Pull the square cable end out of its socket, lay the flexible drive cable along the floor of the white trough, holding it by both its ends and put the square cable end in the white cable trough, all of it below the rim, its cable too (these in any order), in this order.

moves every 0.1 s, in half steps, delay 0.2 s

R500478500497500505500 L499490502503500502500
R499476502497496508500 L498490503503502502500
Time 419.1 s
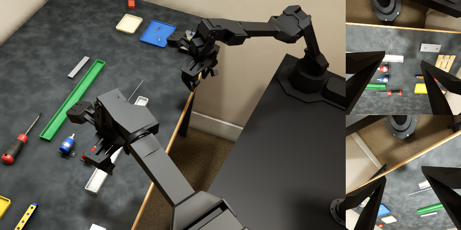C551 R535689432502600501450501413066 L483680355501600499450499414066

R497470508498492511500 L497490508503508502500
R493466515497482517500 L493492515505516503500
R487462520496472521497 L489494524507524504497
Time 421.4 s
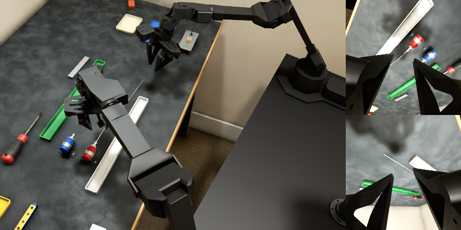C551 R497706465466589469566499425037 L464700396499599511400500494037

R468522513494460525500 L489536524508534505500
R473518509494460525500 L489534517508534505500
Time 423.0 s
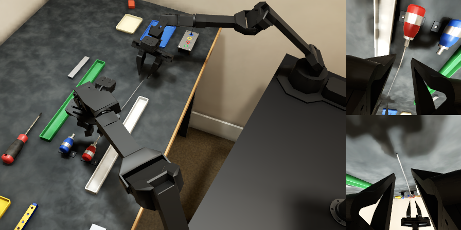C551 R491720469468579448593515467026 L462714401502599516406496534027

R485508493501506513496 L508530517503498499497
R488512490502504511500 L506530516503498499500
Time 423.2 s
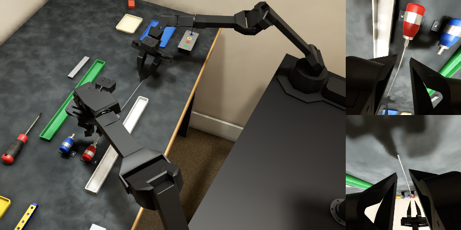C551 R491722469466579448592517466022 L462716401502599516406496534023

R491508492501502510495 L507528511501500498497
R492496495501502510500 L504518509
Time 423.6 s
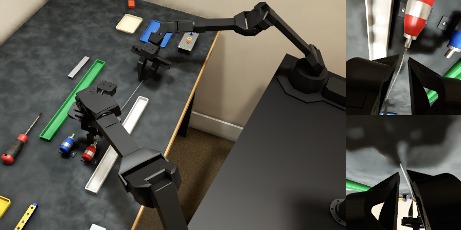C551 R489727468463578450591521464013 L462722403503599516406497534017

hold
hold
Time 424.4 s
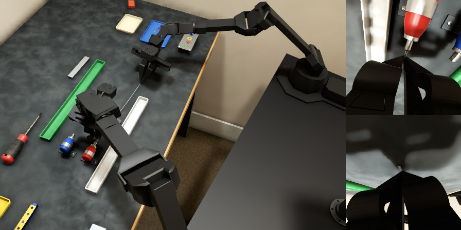C551 R489728469461577450590522463000 L462723403503599516406498533002

hold
R493472500
R487460501501498506510
R487458501501500503500
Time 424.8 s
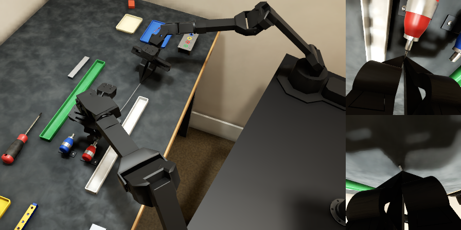C551 R489728469461577450590522463000 L462723403503599516406498533002

R486466503500500500500
R489480502499502497500
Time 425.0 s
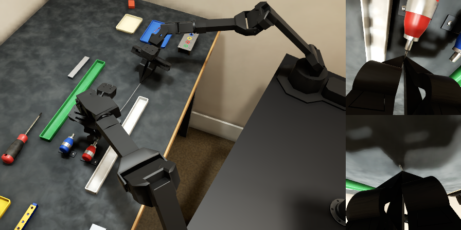C551 R489726469461578450590522464010 L462723403503599516406498533002

R489494502499502497500
R491500504498502499500
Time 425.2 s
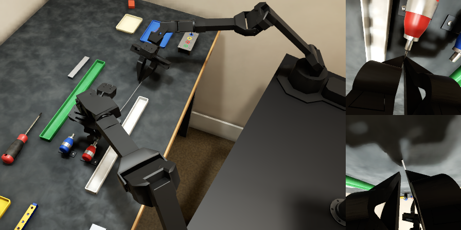C551 R488725469462578450591521463010 L462723403503599516406498533002

R493504503
hold
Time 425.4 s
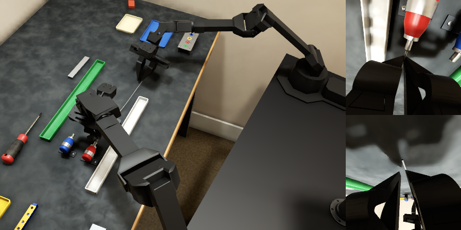C551 R488727469463579451591519463010 L462723403503599516406498533002

hold
R496494502
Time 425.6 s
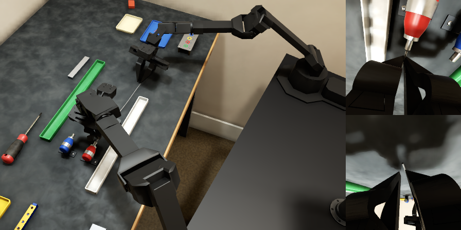C551 R488728469464579450591518462010 L462723403503599516406498533002

hold
R496490502
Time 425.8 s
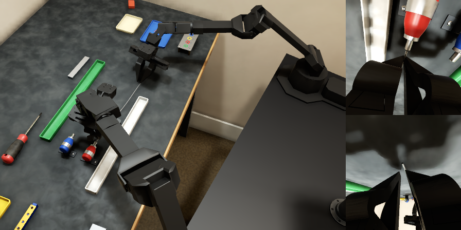C551 R488728469463579450591519462010 L462723403503599516406498533002

R495470504
R493450503500500504508
R496446502
R497454501498502506500
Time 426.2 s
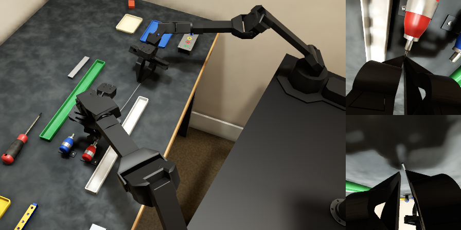C551 R488727469464579450591518462018 L462723403503599516406498533002

R500474500500502504500
R503492499498502503500
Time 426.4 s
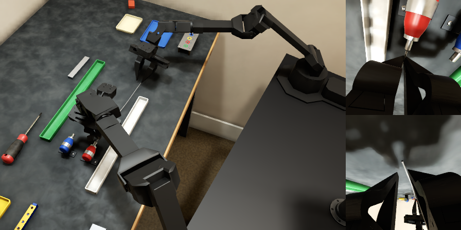C551 R488727469465579450591517463018 L462723403503599516406498533002

R498494499
R498500499
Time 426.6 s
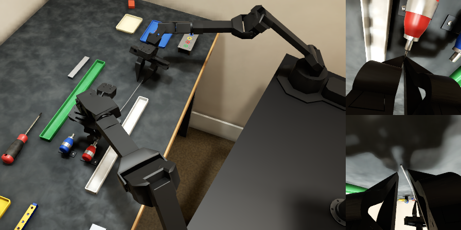C551 R489728469465579450591516462018 L462723403503599516406498533002

R498502499501500503500
hold
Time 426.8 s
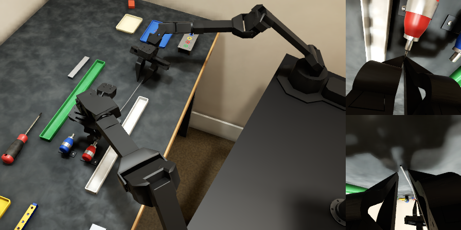C551 R489728469464578449591516461018 L462723403503599516406498533002

hold
R498500496502500501490
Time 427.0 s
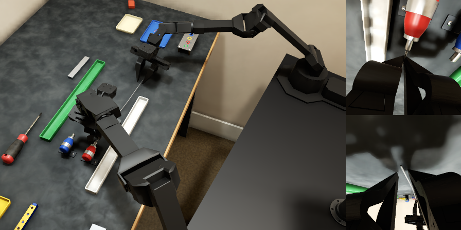C551 R489728469464578449591517461018 L462723403503599516406498533002

R498500496502500501481
R497498498
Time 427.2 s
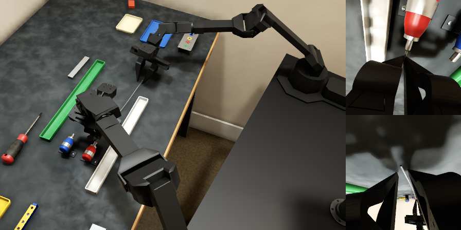C551 R489728469464578449591516461009 L462723403503599516406498533002

hold
hold
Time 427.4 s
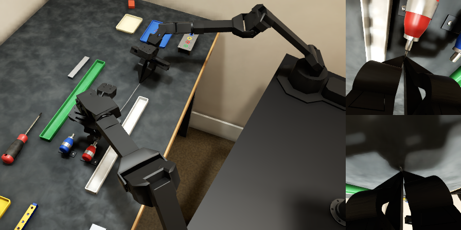C551 R489728469464578449591516461001 L462723403503599516406498533002

R494472501501500506500 L509482515506502502500
R492450502502500508500 L514474523509504501500
R491434506502500511500 L517472530509506501500
R491420511 L518472535
R490408515501500513500 L517472537
R489398517 L515472536508506503500
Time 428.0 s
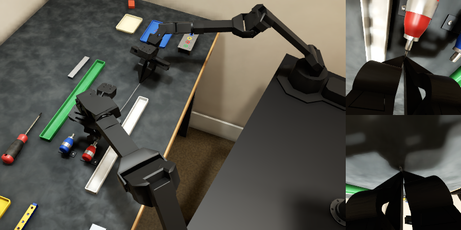C551 R489728469464579450591516461001 L463723404504599516406498534002

R490396515 L512472534
R493398512500500514500 L510476530
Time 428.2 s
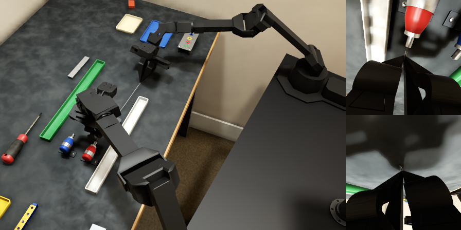C551 R489727471465579450591516461001 L463723405504599517406498534002

R494406513 L506478525505502503500
R495412511501500513500 L501482522
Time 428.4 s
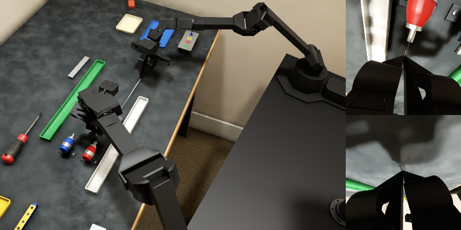C551 R489723472464579450591516461001 L464722407504598517407497535002

R497422512 L499484521502500504500
R499430513 L497484519
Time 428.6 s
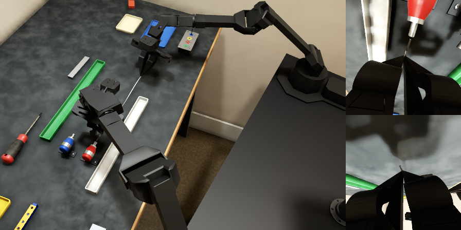C551 R489721473464579450590517461001 L464722408504598518407497536002

hold
L501482513503500502500
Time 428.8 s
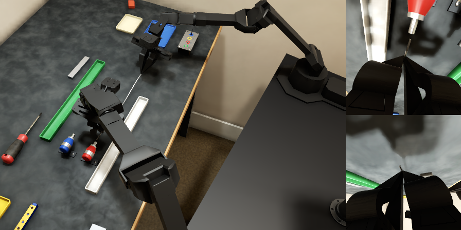C551 R490720474464579450590517461001 L464722409503598517407497536002

R497444501499500509500
hold
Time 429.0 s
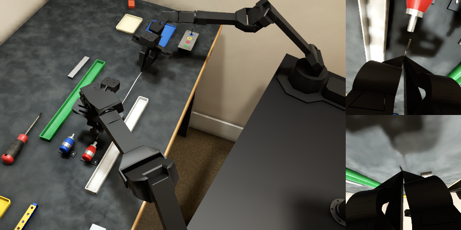C551 R490719475463579450590518461001 L464722410503599517407497536002

hold
R494438498 L498462511507500504500
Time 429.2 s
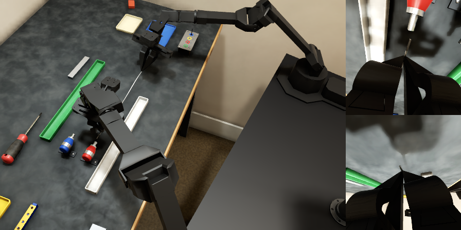C551 R490719475463579450590517461001 L464722410503599517406497535002

R492432495500498512500 L497446508
R492422483501498513500 L498434496
R493416467502496515500 L498426480
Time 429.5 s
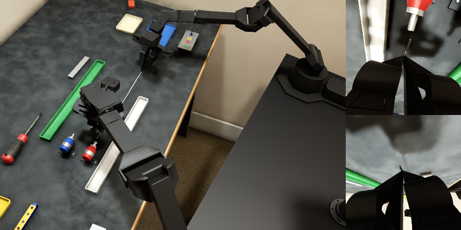C551 R490719475464579450591517461001 L464722410503599517406497535002

R496416443502494515500 L500420460
R496416420 L500422436508498505500
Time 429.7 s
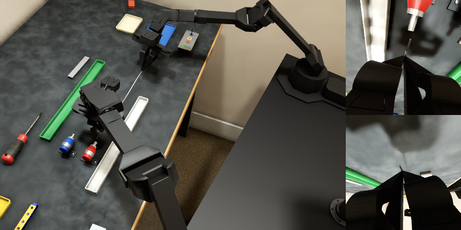C551 R490718474464579450591517461001 L464721409503599516406497535002

R497428404502492515500 L499434419
R497442396504492517500 L501448408
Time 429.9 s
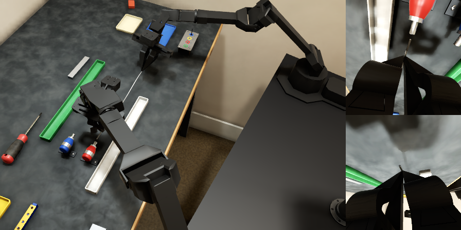C551 R490715471463579450591519463001 L465718406503599516407497536002

R499454397504492517500 L505462406
R501464401504494517500 L507474407
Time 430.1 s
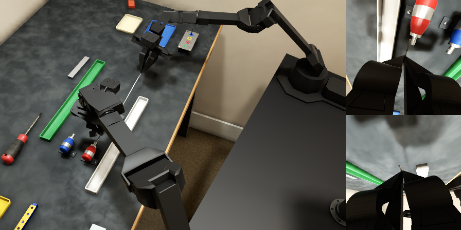C551 R490714464463578450591520464001 L465715399503599516406497535002

R500476410503494514500 L506482416507498504500
R500484422 L505488425
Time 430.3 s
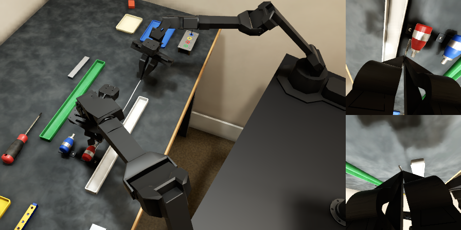C551 R490716454463578450592523467001 L466715389503599516406497535002

R498488435501496510500 L502496440
R499498450502496508500 L502502452
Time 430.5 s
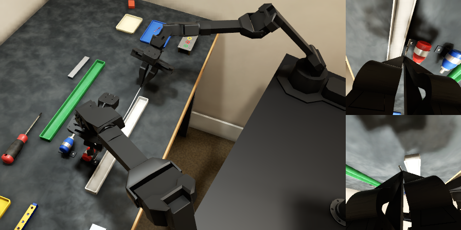C551 R491717449462578450592524469001 L466716384503599516406497534002

R499504464 L503508466
R501512477501498506500 L502512478505498503500
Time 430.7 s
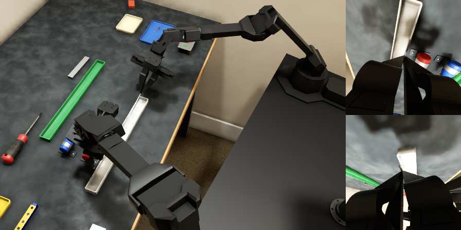C551 R491717444462578450592526470001 L466718378503599516406497534002

R500512486 L502508489503498502500
R498506492 L502500497
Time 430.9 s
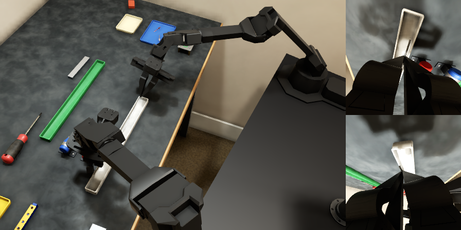C551 R491718441461578450592527471001 L467721375503599516406497534002

R497498493498500503500 L500494500
hold
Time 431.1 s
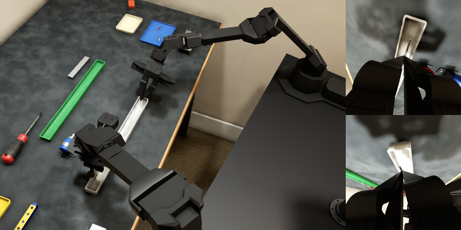C551 R491720441461578451592528472001 L467723374503599516406497534002

hold
hold
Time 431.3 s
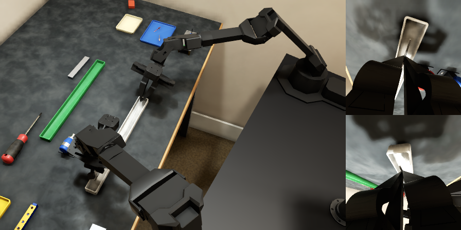C551 R491721441461578451592528472001 L467724374503599516406497533002

R497490493 L496494500503500502500
R494496494498502503500 L494502498
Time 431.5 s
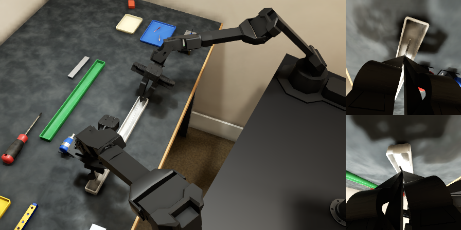C551 R491721440461578451592528472001 L467724374503599516406497533002

R494504494496502502500 L490510496
R494512491 L489518495501500503500
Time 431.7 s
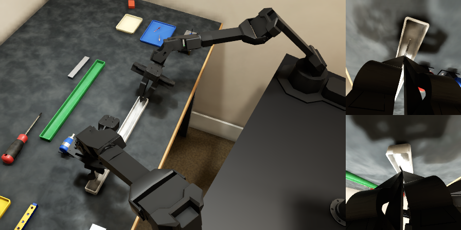C551 R491722440461578451592528471001 L467724374503599516406497534002

R495514492 L490520496
R497512493497502501500 L494518498
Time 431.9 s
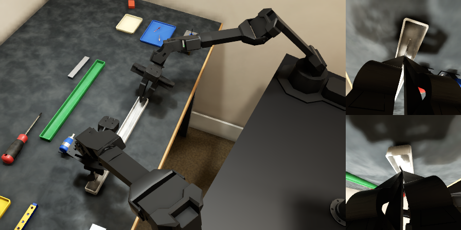C551 R491723440461577450591528471001 L467726373502599516406496534002

R499504494 L494512501
L494506501
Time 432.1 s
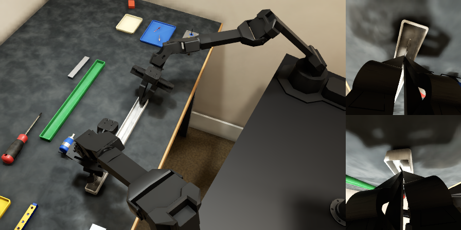C551 R490726440461577450591528470001 L466727373502599516406497534002

L496502500
R497488493
